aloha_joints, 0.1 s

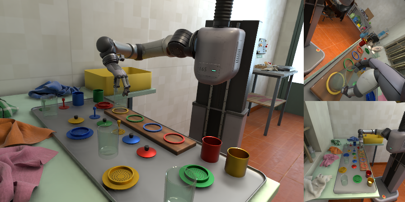R joints 136 108 48 121 -68 -81 -62, 329 -278 107, 0 0 -100, 20 98 0, 50, tips 12 8 105, 20 71 105, 5 70 105, -8 36 47. Torso joints 753. Base. Camera 910 288 327, -78 -55 -30, -59 81 6
[2.376, 1.888, 0.838, 2.108, -1.178, -1.414, -1.076, 0.62, 0.012, 0.008, 0.105, 0.020, 0.071, 0.105, 0.005, 0.070, 0.105, -0.008, 0.036, 0.047, 0.753, 0.000, 0.000, 0.000]

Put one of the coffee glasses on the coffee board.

[2.373, 1.890, 0.834, 2.110, -1.181, -1.409, -1.079, 0.44, 0.014, 0.026, 0.103, 0.019, 0.062, 0.104, 0.005, 0.060, 0.103, -0.008, 0.035, 0.047, 0.753, 0.000, 0.000, 0.000]
